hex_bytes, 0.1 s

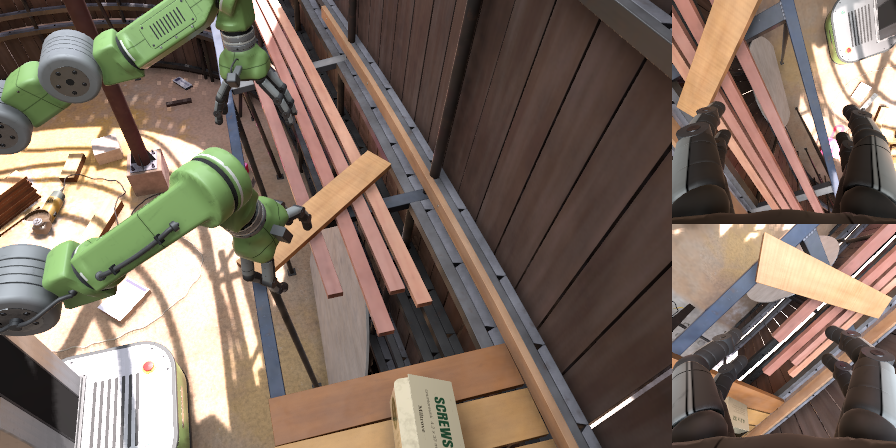R -84 651 459, 25 93 28, 34 -36 87, 93, tips 18 -55 147, 18 54 147, -18 54 147, -18 -54 147. L -164 630 789, 7 99 -9, -99 8 12, 126, tips 18 74 147, 18 -74 147, -18 -74 147, -18 74 147. Camera 1786, 0 78 62, 100 0 0

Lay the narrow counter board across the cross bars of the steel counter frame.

81A8D58967C67CE6264188008008008008008008008008008008008007ED80A7F97FF8027EC000800800800800800800800800800800800800
